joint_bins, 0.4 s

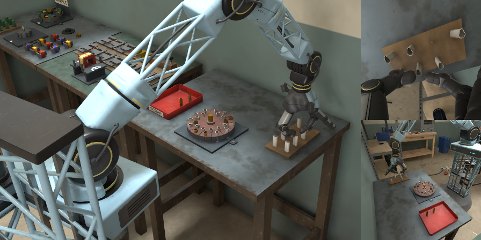R joints 23 53 8 86 -10 43 21, 784 -235 879, 0 0 -100, 84 -54 0, 17, tips 0 -22 158, 30 124 158, 0 18 160, -30 122 159. Torso joints 559. Camera -485 -715 1814, 66 52 -54, 58 -81 -7

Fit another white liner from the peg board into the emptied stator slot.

128 130 127 128 127 125 128 7 128 131 128 128 128 128 128 123 128 128 128 128 128
